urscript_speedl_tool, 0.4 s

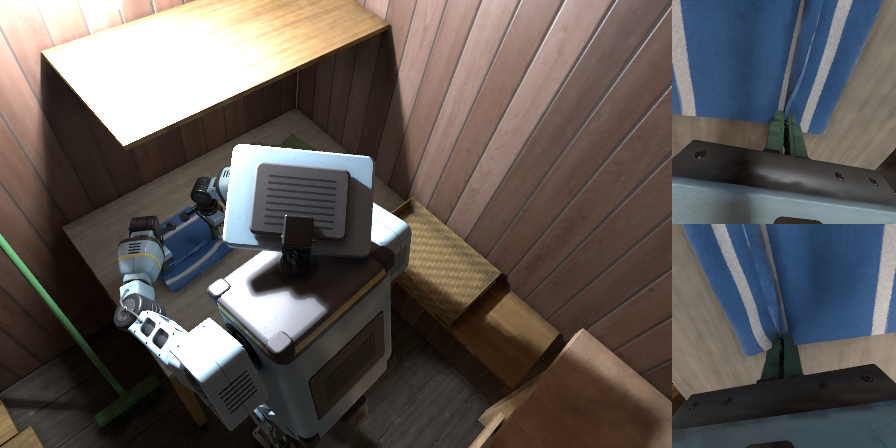R -280 1405 930, 9 99 -11, -72 14 68, 4. L -423 1405 777, 11 99 -10, 72 -15 -68, 4. Base. Camera 1446, 9 81 58, 99 -11 0

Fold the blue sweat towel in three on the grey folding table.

speedl(in_tool([0.001, 0.006, 0.008, -0.07, 0.01, 0.00]), a=5) # right
rq_move(251) # right
speedl(in_tool([0.001, -0.006, 0.008, 0.07, -0.01, 0.00]), a=5) # left
rq_move(248) # left
set_base([0.000, 0.000, 0.000])
